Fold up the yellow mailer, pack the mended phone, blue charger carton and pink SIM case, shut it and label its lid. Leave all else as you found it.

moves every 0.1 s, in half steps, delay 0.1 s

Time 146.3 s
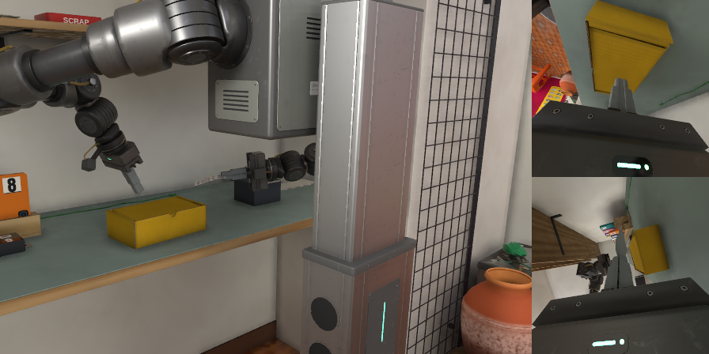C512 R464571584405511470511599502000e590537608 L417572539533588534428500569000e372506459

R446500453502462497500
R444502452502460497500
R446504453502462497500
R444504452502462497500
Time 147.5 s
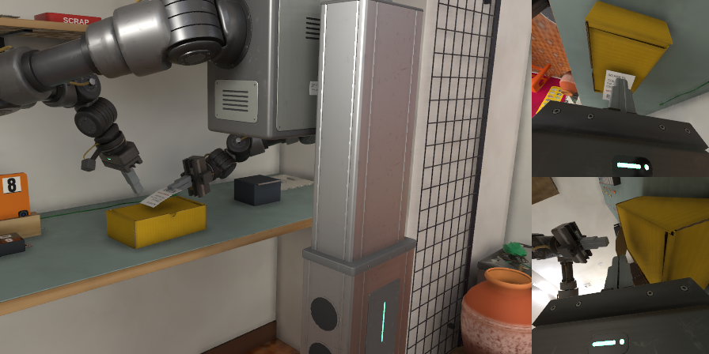C512 R432575557445520419514598514000e532535613 L417572539533588534428500569000e372506459

hold
hold
hold
R500510500 L514512512
R500520500 L525524526
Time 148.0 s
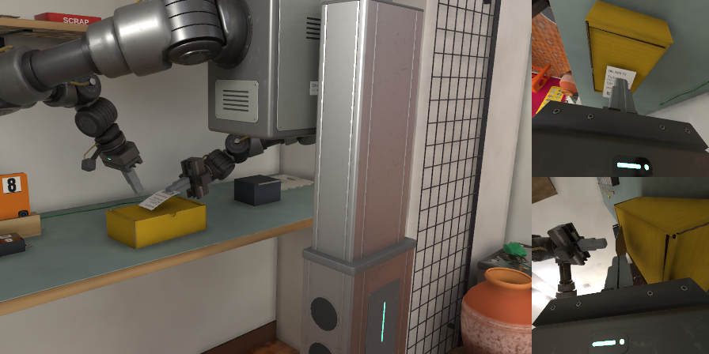C512 R432576556445520419514598515000e531535612 L417572539533588534428500569000e372506459

R502522501 L527536529
R502516501 L523540525
R500508500 L515540513
L508534507
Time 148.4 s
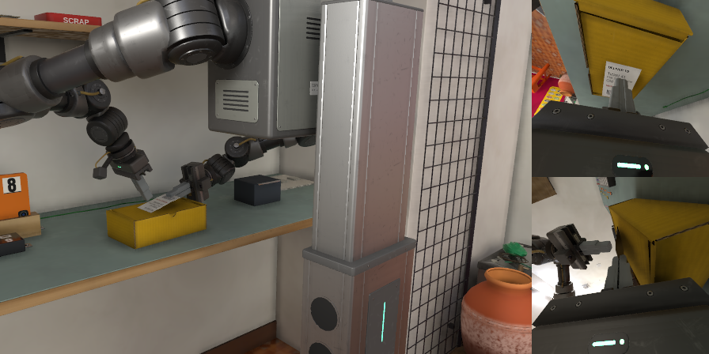C512 R432580556445520419514598515000e530536611 L422579545533588534428500569000e375511466

L503524502
R500500500 L502516501
L500510500
hold
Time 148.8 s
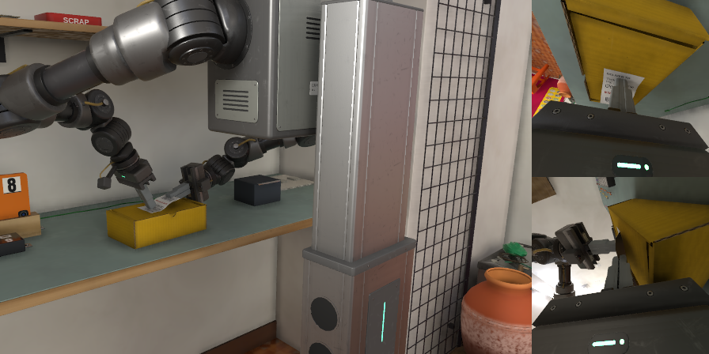C512 R432580556445520419514598515000e530536611 L423584546533588534428500569000e377515466

hold
R502498501500500500514
R502496504
R510494515
